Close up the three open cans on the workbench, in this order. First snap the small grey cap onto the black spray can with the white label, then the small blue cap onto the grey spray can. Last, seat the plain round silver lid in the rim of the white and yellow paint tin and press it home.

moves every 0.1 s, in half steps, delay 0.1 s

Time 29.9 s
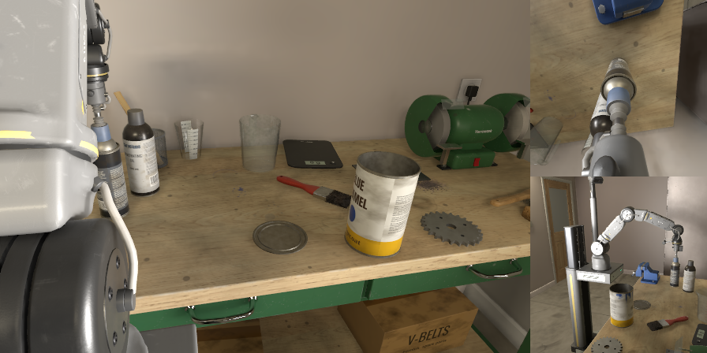C527 R416562423500600500403500478040e448485346

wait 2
R504496498
R510484497
R530476492
R555472488
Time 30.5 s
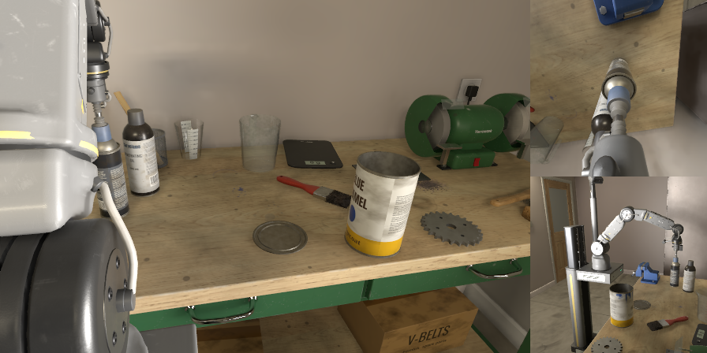C527 R418560423500600500403500478040e450483345

R579482486e540476475
R593500484
R599512483
R597520481
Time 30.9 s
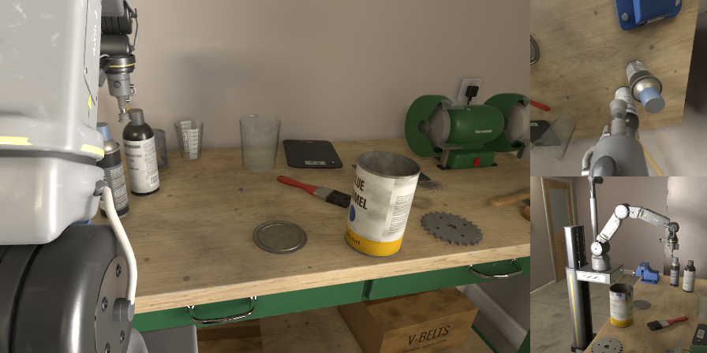C527 R436557420500600500403500478040e459478339

R596526480
R594530482
R594532482
R593534484
